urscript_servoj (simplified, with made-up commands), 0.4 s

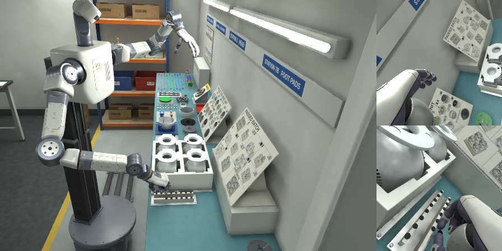R joints 19 49 -42 90 53 -36 -4, 535 -276 68, 5 3 -100, 87 49 6, 0, tips 17 35 106, 19 56 108, 6 43 70, -10 40 63, -21 40 57. L joints 80 72 -38 111 92 -95 15, 471 343 572, 0 0 -100, -93 38 0, 96, tips 15 21 118, 21 -114 119, 4 -115 121, -13 -115 117, -28 -113 96. Torso joints 861. Base. Camera 858 -1173 929, -20 86 -47, 97 24 4
right: servoj([0.3276, 0.8471, -0.7289, 1.5687, 0.9178, -0.6295, -0.0717])
right: rq_move(254)
right: set_thumb([0.017, 0.035, 0.106])
right: set_index([0.019, 0.056, 0.108])
right: set_middle([0.006, 0.043, 0.070])
right: set_ring([-0.010, 0.040, 0.063])
right: set_little([-0.021, 0.040, 0.057])
left: servoj([1.3931, 1.2556, -0.6661, 1.9288, 1.6075, -1.6557, 0.2703])
left: rq_move(0)
left: set_thumb([0.015, 0.021, 0.118])
left: set_index([0.021, -0.114, 0.119])
left: set_middle([0.004, -0.115, 0.121])
left: set_ring([-0.013, -0.115, 0.117])
left: set_little([-0.028, -0.113, 0.096])
set_torso([0.861])
set_base([0.000, 0.000, 0.0000])

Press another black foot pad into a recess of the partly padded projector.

right: servoj([0.4089, 0.9288, -0.6654, 1.8073, 0.9090, -0.8588, 0.0888])
right: rq_move(255)
right: set_thumb([0.017, 0.036, 0.105])
right: set_index([0.018, 0.055, 0.107])
left: servoj([1.3924, 1.2556, -0.6665, 1.9270, 1.6072, -1.6552, 0.2686])
left: set_index([0.021, -0.115, 0.118])
left: set_middle([0.004, -0.116, 0.120])
set_base([0.000, 0.000, 0.0001])
